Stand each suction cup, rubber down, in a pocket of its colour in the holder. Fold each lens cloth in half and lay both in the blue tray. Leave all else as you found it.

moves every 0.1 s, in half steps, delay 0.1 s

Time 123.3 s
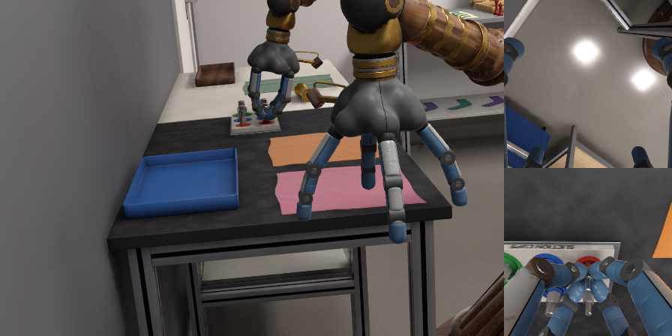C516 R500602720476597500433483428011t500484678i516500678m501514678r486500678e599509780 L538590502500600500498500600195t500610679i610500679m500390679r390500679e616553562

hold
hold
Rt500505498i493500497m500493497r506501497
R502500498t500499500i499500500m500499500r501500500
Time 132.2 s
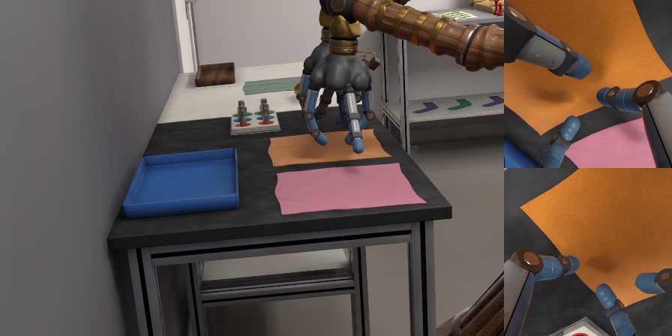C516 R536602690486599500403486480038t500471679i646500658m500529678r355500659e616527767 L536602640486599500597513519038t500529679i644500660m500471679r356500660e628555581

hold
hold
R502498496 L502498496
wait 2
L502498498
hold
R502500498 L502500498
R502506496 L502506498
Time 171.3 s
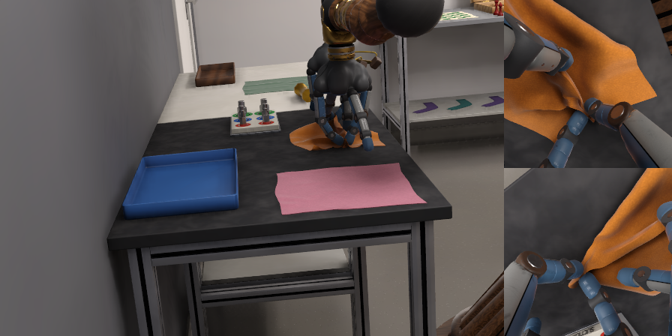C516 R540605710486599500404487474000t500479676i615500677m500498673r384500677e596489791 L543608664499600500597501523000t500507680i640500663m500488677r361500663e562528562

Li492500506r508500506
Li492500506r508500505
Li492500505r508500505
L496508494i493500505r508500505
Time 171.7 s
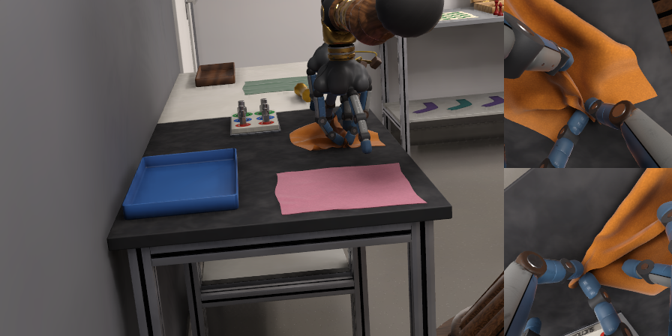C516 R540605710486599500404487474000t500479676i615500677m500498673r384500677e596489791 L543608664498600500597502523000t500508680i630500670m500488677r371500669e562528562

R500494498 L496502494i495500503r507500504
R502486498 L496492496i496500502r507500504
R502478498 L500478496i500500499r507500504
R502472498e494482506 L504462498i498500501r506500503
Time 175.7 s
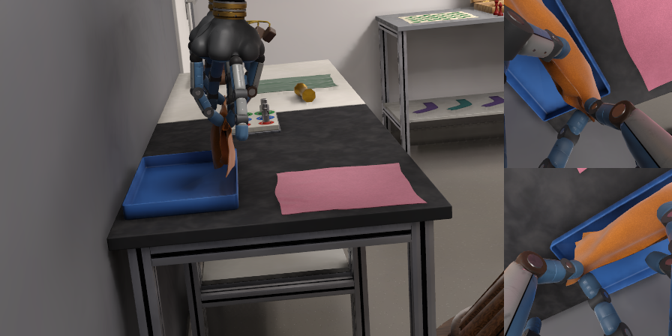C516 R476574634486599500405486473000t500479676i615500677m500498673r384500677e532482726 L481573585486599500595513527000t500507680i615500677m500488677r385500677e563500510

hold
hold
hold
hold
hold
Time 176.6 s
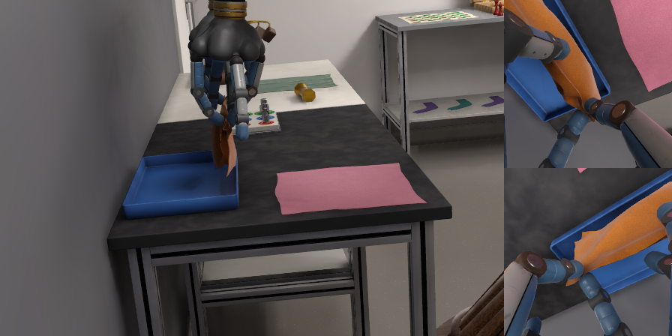C516 R476574634486599500405486473000t500479676i615500677m500498673r384500677e532482726 L481573586486599500595513527000t500507680i615500677m500488677r385500677e563500510

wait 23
R500512502 L500510502
R498528502 L498526502
R496542500 L496542502
R492550501e504520478 L492550499e499514516
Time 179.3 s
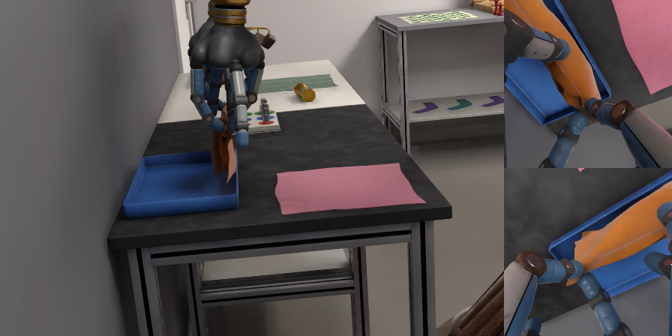C516 R475580634486599500405486473000t500479676i615500677m500498673r384500677e533485724 L481579586486599500595513527000t500507680i615500677m500488677r385500677e563503512

R484552501e502518474 L484552499e493512520
R476548500 L474548500e488512527
R466542500 L464542501e480508533
R454534501 L456534501e475502534
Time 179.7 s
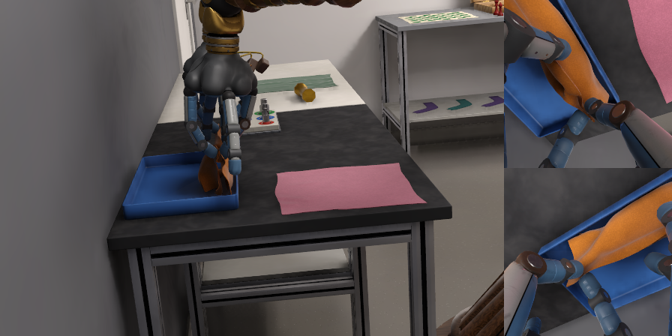C516 R469591634486599500405487473000t500479676i615500677m500498673r384500677e533489718 L474590586487599500595513527000t500507680i615500677m500488677r385500677e561505517

R452532500 L454532499e473500538
R452532500 L452530498e471498540
R452532500 L452530498e471498542
R452530500 L452528498e471498546
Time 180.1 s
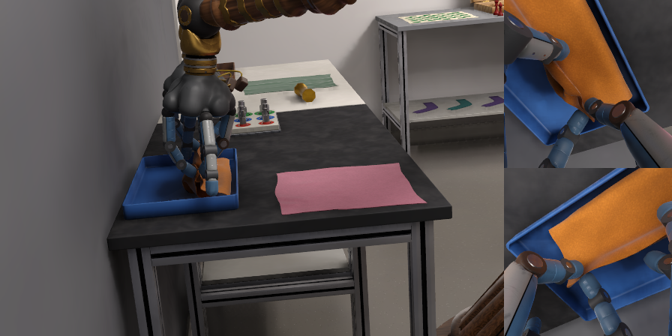C516 R458599634487599500405487473000t500479676i615500677m500498673r384500677e532491708 L463598585487599500596513527000t500507680i615500677m500488677r385500677e555505525

R452526498 L452526500500498504500e468496550
R456524499500498502500 L452524500
R462518499 L460516499
R474510500 L472508500500500502500
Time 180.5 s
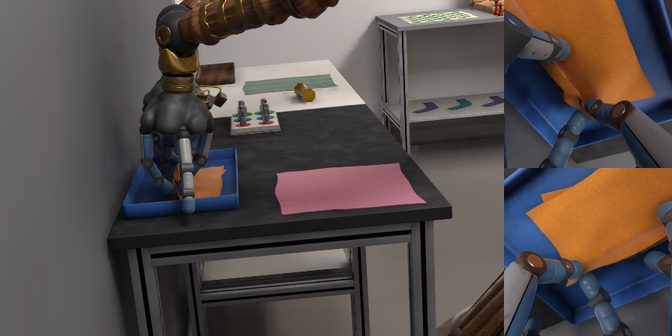C516 R447605633487599500405487472000t500479676i615500677m500498673r384500677e532493694 L453604585486599499595513528000t500507680i615500677m500488677r385500677e549504534

R488502501 L488502501
hold
L502496502
hold
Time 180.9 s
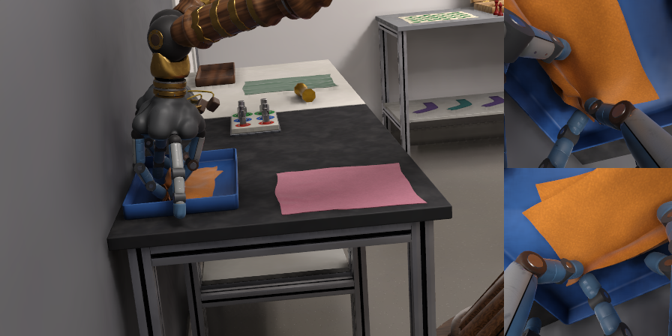C516 R446606633486599500405487472000t500479676i615500677m500498673r384500677e532493691 L451605585486599499595514528000t500507680i615500677m500488677r385500677e548503536

hold
hold
R504496504
hold
hold
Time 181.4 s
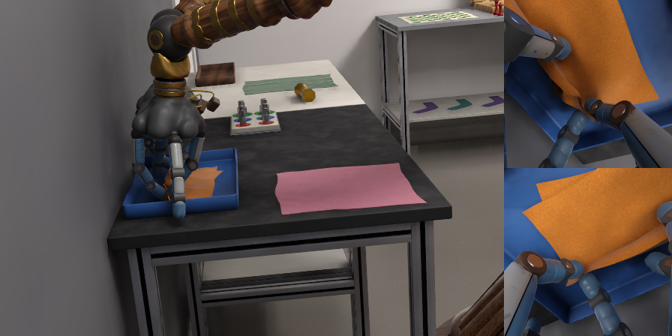C516 R445606633486599500405486472000t500479676i615500677m500498673r384500677e532493692 L451605585486599499595514528000t500507680i615500677m500488677r385500677e548503536

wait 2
Rt500504499i503500499m500497498r497500499 Lt500489493i503500499m500510495r497500499
Rt500503500i515500492m500507502r486500493 Lt500498496i514500493m500503498r485500492
Rt500502502i517500491m500518505r476500486 Lt500509498i522500488m500496501r476500485
Rt500501502i520500487m500520505r478500486 Lt500512499i517500490m500492502r478500486
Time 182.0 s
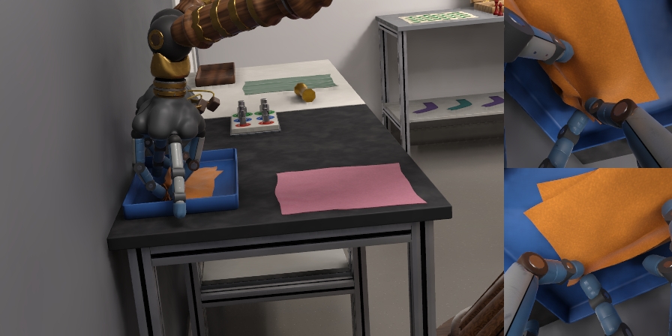C516 R445606633486599500405486472004t500481677i627500671m500504675r371500671e532493692 L451605585486599499595514528003t500510678i628500671m500488676r371500670e548503536

Rt500500502i516500489m500516504r483500487 Lt500512500i515500489m500491503r485500489
Rt500500501i513500489r493500494 Lt500506501i509500492m500495502r491500493
Rr495500496 Li509500493
Lt500499500
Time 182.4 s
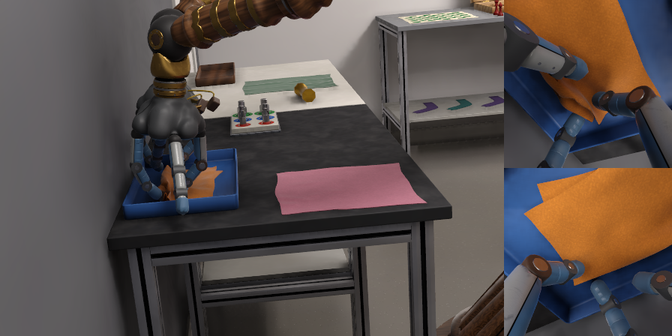C516 R445606633486599500405486472020t500480679i644500659m500520679r355500659e532493692 L451605585486599499595514528022t500521679i643500660m500480679r354500658e548503536

R504486502t500494500m500506500 L504486502t500505500m500494500
R504466502t500491500m500509500 L504466502t500508500m500492500
R510444503 L510444499
R522424498r498500498e487468541 L522426498e500476466
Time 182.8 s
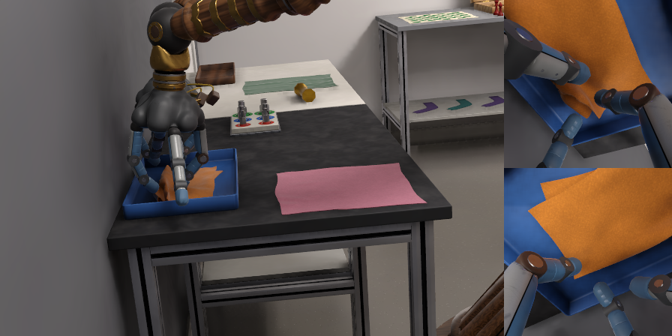C516 R446599633485599500405486472035t500472679i646500657m500527678r356500659e531491697 L451598584485599499595514528035t500527679i646500658m500473679r354500658e549502532

R547430491e490470549 L545430493e514480451
R573454487e498486550 L571452485e534500442
R594480483500502498500e507504545 L592480481500502498500e548516441
R600494479e509512535 L596496479e554520446
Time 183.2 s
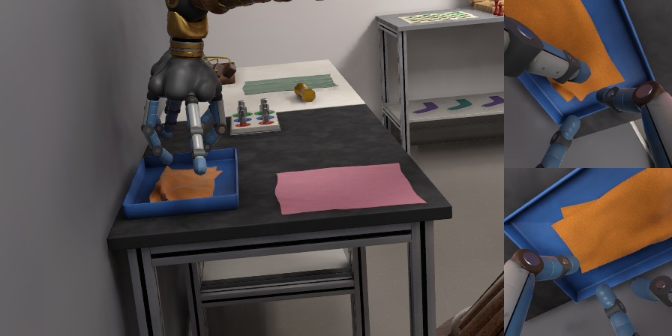C516 R460588630485599500405485473038t500471679i646500657m500529679r356500659e530487711 L465587582485599499595515527037t500528679i646500658m500472679r354500658e558501518

R602504479500502498500e512516525 L596504479500502498500e558522452
R602506479500504498500e513520519 L596506481500504498500e559520456
R602506481500504498500r497500497e513520515 L598506481500504496500e559518458
R602506481500504498500e511520511 L596506479498504496500e559516460
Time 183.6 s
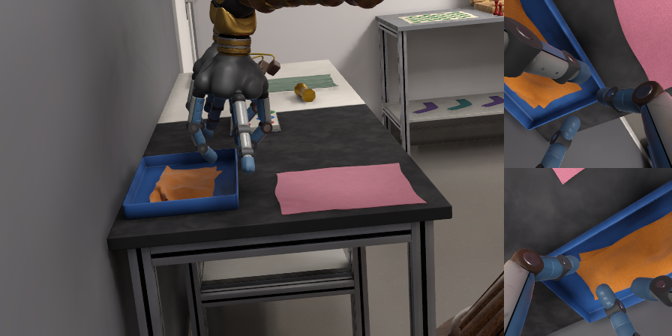C516 R482589626484599500404485475038t500471679i646500657m500529679r356500660e533490718 L486588577485599500596515525037t500528679i646500658m500472679r354500658e573506506

R602506481e512522507 L596506481e561512462
R602504481500502498500e512522503 L596506481500504498500e563510462
R600504481500504498500e512522499 L596506481500504498500e565506463
R600504481500504498500e512524495 L596506481500504498500e565504465
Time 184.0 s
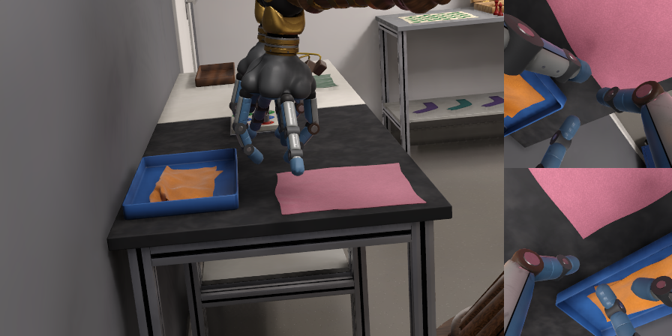C516 R505590621485599501404485478038t500471679i646500657m500529679r356500660e536495720 L507589572484599500596515522037t500528679i646500658m500472679r354500658e588508496

R600508481500504498500e513526491 L596508481e565502467
R600514481500504498500e513530487 L596514481498504496500e564500471
R596522483e517534483 L592524483e562500474
R589536484500502498500e520538479 L584538482500502498500e562500480
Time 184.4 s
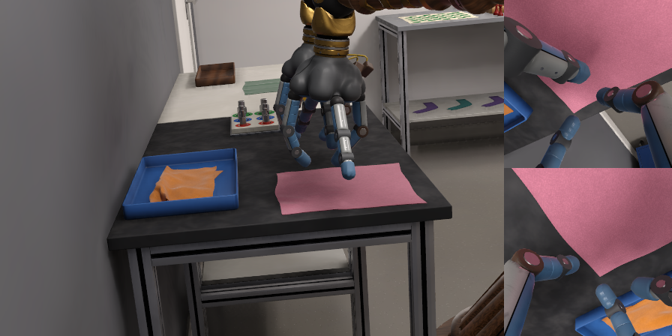C516 R526593617485599501403486480038t500471679i646500657m500529679r356500660e540502718 L527593568485599501597514519037t500528679i646500658m500472679r354500658e604508489

R573544487e520536479 L569544485500502498500
R551540490500502500500e515530483 L549538492
R528526496e509518489 L528526496
R512510501
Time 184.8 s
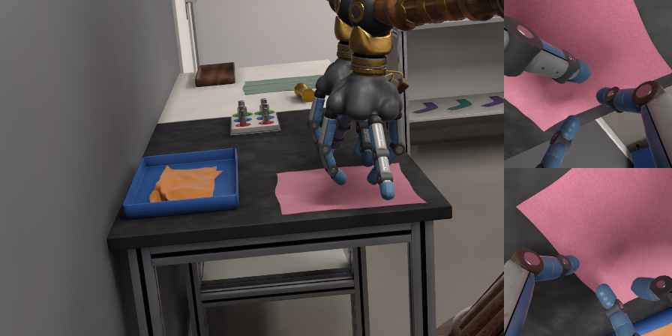C516 R538602614485599501403486482038t500471679i646500657m500529679r356500660e543508715 L538601565486599501597514518037t500529679i646500658m500472679r354500658e614509486

R502500502 L504502502500502500500
L502498502
hold
hold
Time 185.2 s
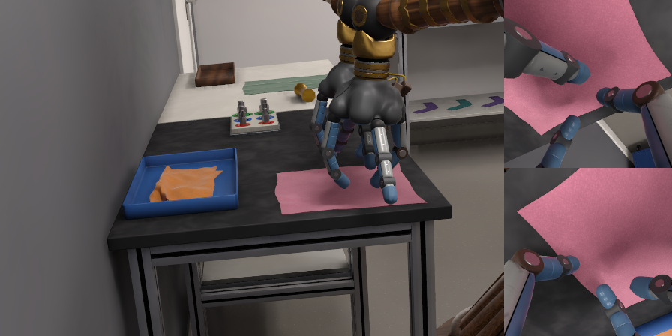C516 R538602614486599501403486482038t500471679i646500657m500529679r356500660e543508714 L539601565486599501597514518037t500529679i646500658m500472679r354500658e614509486

R502506502 L502506498498498500500
R502514504498498500500 L502516496
R502520504 L500522500498498500500
R502522504498498500500 L500524502
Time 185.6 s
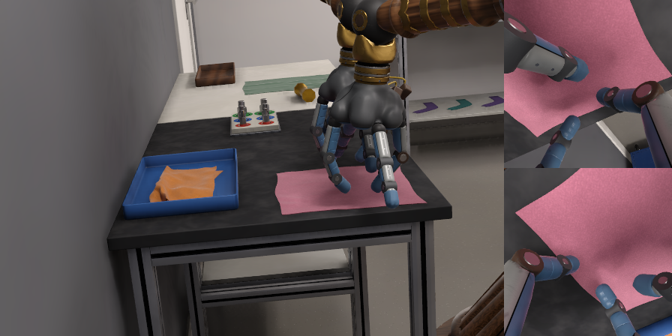C516 R538605615486599501403486481038t500471679i646500657m500529679r356500660e544509715 L539605564486599500597514519037t500529679i646500658m500472679r354500658e614510487

R504518502 L502520502500498500500
R502512502 L504514502
R502506500
hold
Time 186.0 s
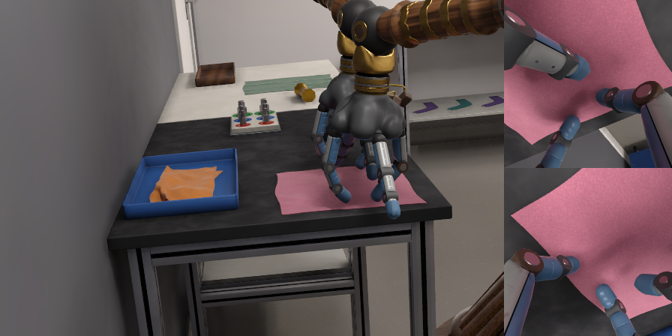C516 R539608615486599500403486480037t500472678i646500657m500529679r356500660e545511715 L539608564486599500597514520036t500527678i646500658m500472679r354500658e614512488

Lt500502501
Rt500498501 L500502500
Lt500503501
R498502500
R496502500 L498502502
R492502501t500498501 L492502501t500503502
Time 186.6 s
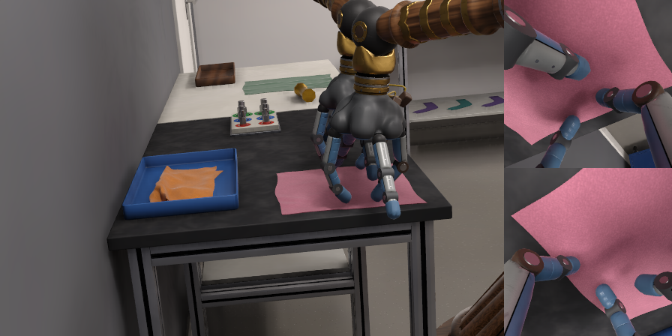C516 R538608615487599500403487480038t500472678i646500657m500529679r356500660e545510715 L539608564486599500597513520036t500528678i646500658m500472679r354500658e614512488

R486502501t500498501 L486502501t500503502
R480502501t500499501 L482504501
R476504502e492492495 L478504502
R476504502t500503500 L474506502t500497500
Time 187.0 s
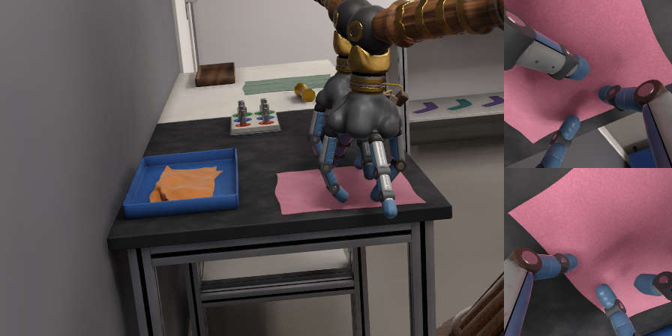C516 R536607614487599500403488480042t500467680i646500657m500529679r356500660e544509714 L537607564487599500597512520042t500533680i646500658m500472679r354500658e611512489

R476506502t500504499 L476506502t500496499
R476506502t500506499 L476506500t500494498
R476506504 L480506501t500494498
Rt500505498 L490504503t500497499
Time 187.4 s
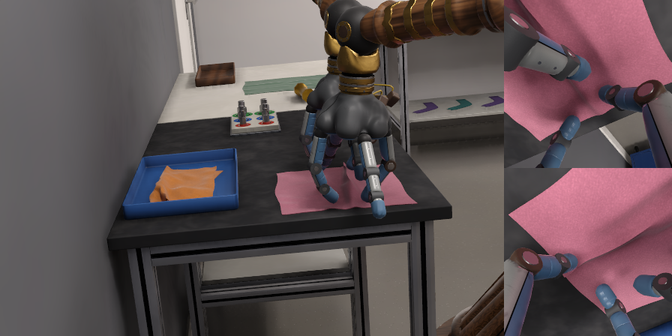C516 R532607614488599500403488480040t500470680i646500657m500529679r356500660e543508714 L532608564488599500597512519038t500529679i646500658m500472679r354500658e608512490

Rt500504498
hold
R498502502
hold
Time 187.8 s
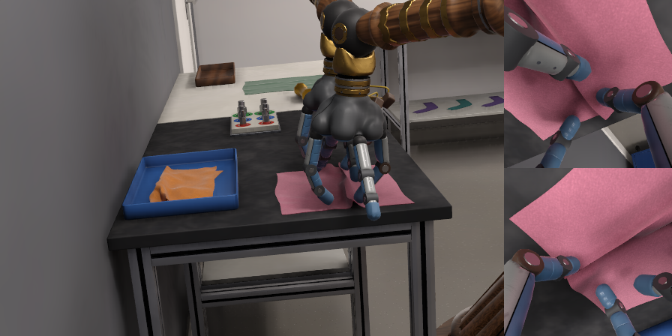C516 R531608614487599500403487480037t500473678i646500657m500529679r356500660e543509714 L531608564487599500597513519037t500528679i646500658m500472679r354500658e608513490

R498502502500498500500t500501500 L498502500
R496506502501496490500 L496506500498496494500
R494508502499496480500t500502500m500498500r498500498 L496508498499494484500t500497500m500504500
R494506502499496486500t500503501m500495500 L498506500t500496500m500506499
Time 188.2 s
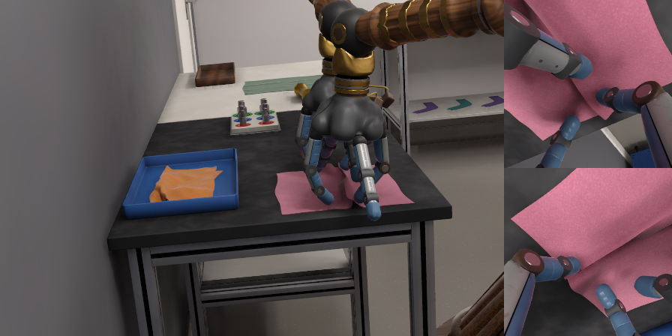C516 R531608614493600500403493479036t500473678i646500657m500529679r356500660e543508714 L531608564491600499597509521036t500528678i646500658m500472679r354500658e605513492

R498504502t500498501 L502504500t500496500
Rm500495500r497500497 L504504500500500502500t500495500m500506500
Rm500495500 L504504498t500495500
R502504502m500495500 L504504498t500495500m500505500
